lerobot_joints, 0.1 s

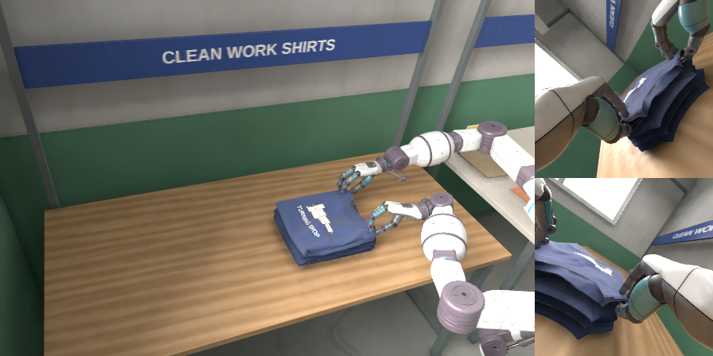R joints 81 88 -53 107 84 -9 3, 778 -491 95, 55 19 -81, 77 25 58, 22, tips 21 37 153, 30 80 154, 6 79 155. L joints 117 -2 -92 104 11 -110 81, 700 -273 95, 56 19 -81, -83 14 -54, 13, tips 22 -43 152, 30 -77 154, 6 -78 154. Torso joints 282. Base. Camera 1222 920 1262, -6 -78 -62, -100 2 8
{"right_j1.pos": 80.7, "right_j2.pos": 87.9, "right_j3.pos": -53.3, "right_j4.pos": 106.9, "right_j5.pos": 83.8, "right_j6.pos": -9.4, "right_j7.pos": 2.8, "right_grip.pos": 19, "right_thumb_x.pos": 21.2, "right_thumb_y.pos": 36.7, "right_thumb_z.pos": 153.2, "right_index_x.pos": 29.7, "right_index_y.pos": 79.6, "right_index_z.pos": 154.5, "right_middle_x.pos": 5.9, "right_middle_y.pos": 79.4, "right_middle_z.pos": 154.7, "left_j1.pos": 117.4, "left_j2.pos": -2.4, "left_j3.pos": -91.5, "left_j4.pos": 103.8, "left_j5.pos": 10.9, "left_j6.pos": -109.6, "left_j7.pos": 81.4, "left_grip.pos": 11, "left_thumb_x.pos": 21.7, "left_thumb_y.pos": -43.4, "left_thumb_z.pos": 152.2, "left_index_x.pos": 30.0, "left_index_y.pos": -76.8, "left_index_z.pos": 153.9, "left_middle_x.pos": 5.7, "left_middle_y.pos": -77.5, "left_middle_z.pos": 153.8, "t1.pos": 281.5, "forward.pos": 0.0, "left.pos": 0.0, "turn_left.pos": 0.0}

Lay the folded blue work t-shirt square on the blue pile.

{"right_j1.pos": 79.7, "right_j2.pos": 90.6, "right_j3.pos": -53.7, "right_j4.pos": 108.6, "right_j5.pos": 86.0, "right_j6.pos": -7.8, "right_j7.pos": 1.2, "right_grip.pos": 19, "right_thumb_x.pos": 21.1, "right_thumb_y.pos": 36.1, "right_thumb_z.pos": 153.1, "right_index_x.pos": 29.7, "right_index_y.pos": 79.3, "right_index_z.pos": 154.4, "right_middle_x.pos": 5.8, "right_middle_y.pos": 79.3, "right_middle_z.pos": 154.8, "left_j1.pos": 117.0, "left_j2.pos": -3.7, "left_j3.pos": -91.4, "left_j4.pos": 104.6, "left_j5.pos": 10.6, "left_j6.pos": -111.8, "left_j7.pos": 81.6, "left_grip.pos": 18, "left_thumb_x.pos": 21.2, "left_thumb_y.pos": -36.7, "left_thumb_z.pos": 153.5, "left_index_x.pos": 30.0, "left_index_y.pos": -79.1, "left_index_z.pos": 155.1, "left_middle_x.pos": 5.8, "left_middle_y.pos": -79.4, "left_middle_z.pos": 154.6, "t1.pos": 281.6, "forward.pos": -0.2, "left.pos": 0.0, "turn_left.pos": 0.0}
